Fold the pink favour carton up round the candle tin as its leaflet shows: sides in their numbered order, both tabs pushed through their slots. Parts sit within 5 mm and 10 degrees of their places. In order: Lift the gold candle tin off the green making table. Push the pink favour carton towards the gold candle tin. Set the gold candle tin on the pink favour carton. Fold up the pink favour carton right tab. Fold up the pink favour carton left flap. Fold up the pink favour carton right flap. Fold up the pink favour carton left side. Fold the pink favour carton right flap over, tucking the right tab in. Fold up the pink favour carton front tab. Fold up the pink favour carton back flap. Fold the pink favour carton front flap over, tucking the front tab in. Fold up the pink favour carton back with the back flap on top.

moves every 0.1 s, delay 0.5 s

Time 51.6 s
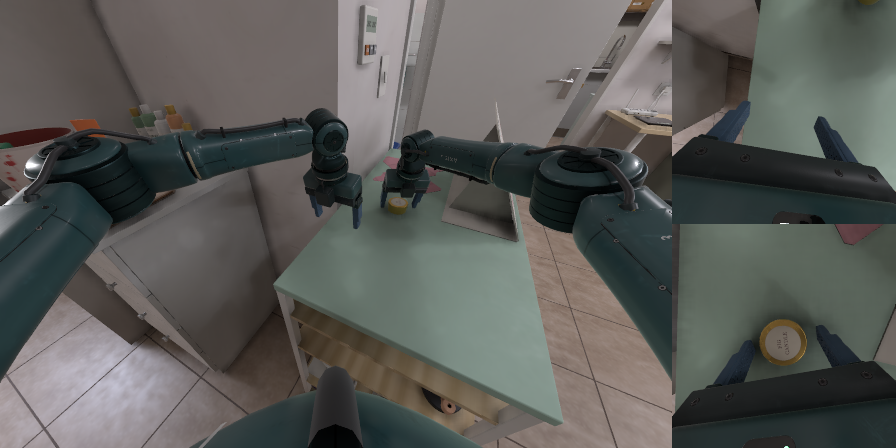C539 R552601392501595531600500497086e577539306 L504587353509598518589500455090e433535306 E500539

R500500500500500500467
hold
hold
hold
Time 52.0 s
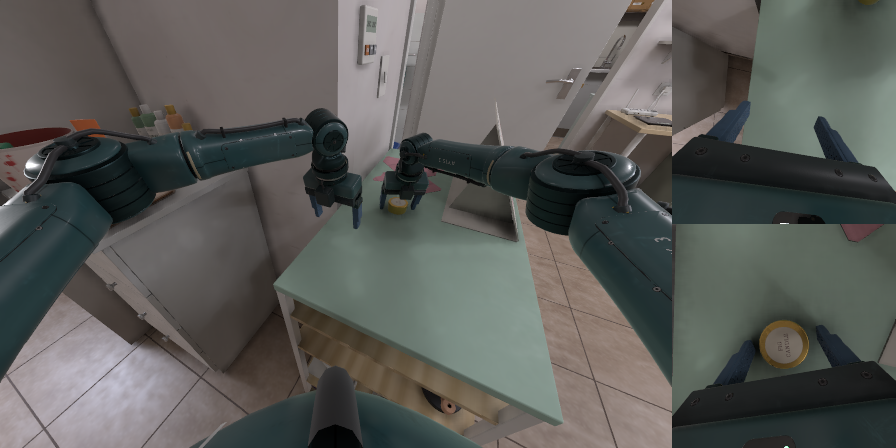C539 R552602393501595531600500497086e577539306 L504587353509598518589500455090e433535306 E500539

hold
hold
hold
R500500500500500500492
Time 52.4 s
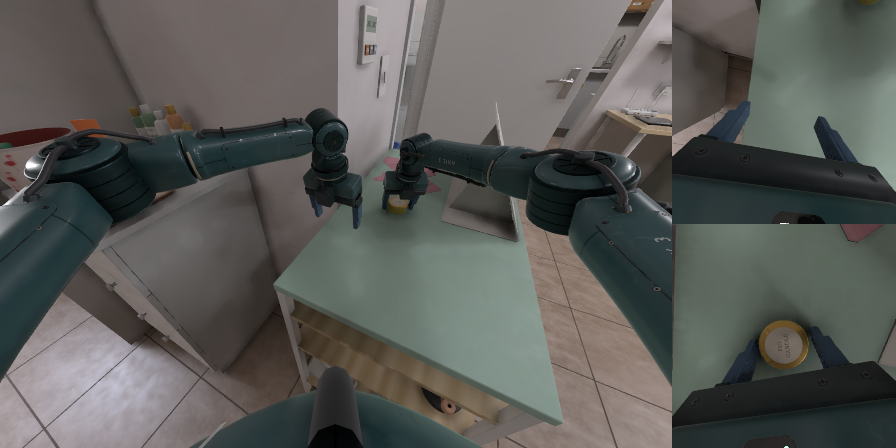C539 R552602393501595531600500497071e577539306 L504587353509598518589500455090e433535306 E500539

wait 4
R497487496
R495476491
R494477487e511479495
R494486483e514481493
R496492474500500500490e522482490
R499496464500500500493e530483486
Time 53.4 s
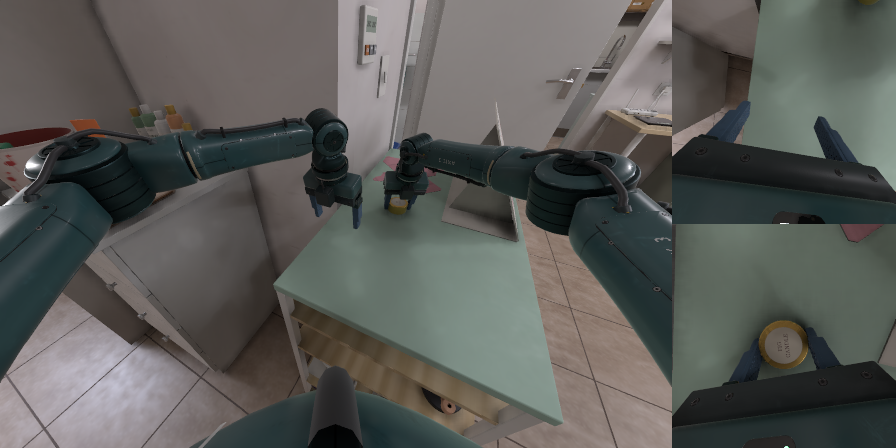C539 R552602393501595531600500497058e577539306 L504587353509598518589500455090e433535306 E500539

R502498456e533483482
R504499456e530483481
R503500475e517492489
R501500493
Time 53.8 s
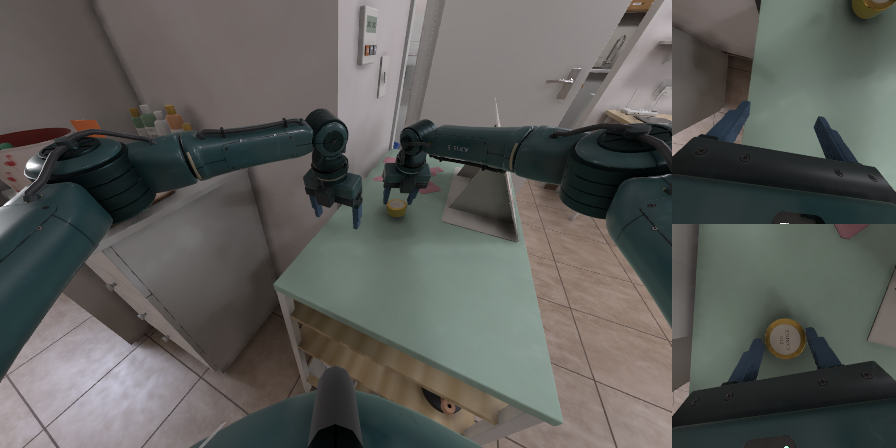C539 R549593385501595531600500497060e582531304 L504587353509598518589500455090e433535306 E500539

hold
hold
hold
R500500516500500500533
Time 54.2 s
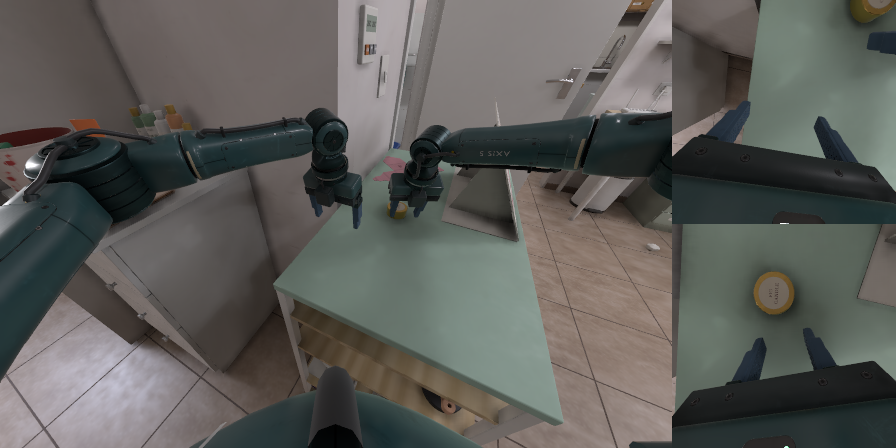C539 R549592369501595532600500497053e596523296 L504586353509598518589500455090e433535306 E500539

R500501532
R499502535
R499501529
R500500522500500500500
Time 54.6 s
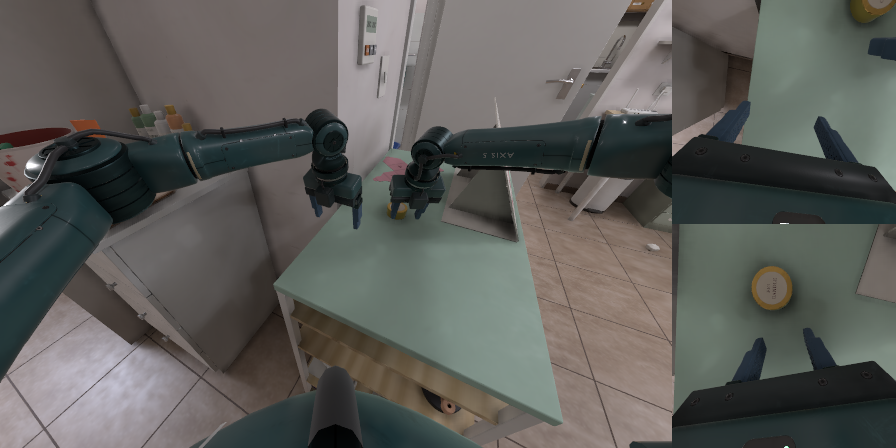C539 R550592367501595531600500497053e597523296 L504587353509598518589500455090e433535306 E500539

R500502515
R500507509
R500513506
R500519504
